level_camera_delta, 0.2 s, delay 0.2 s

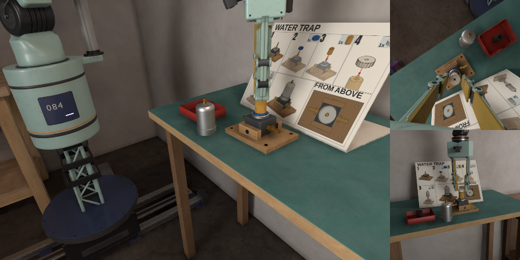R 152 193 620, 0 100 0, 14 0 99, 44. Camera 330, -4 43 90, 100 9 0

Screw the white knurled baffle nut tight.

R500500500500424500500
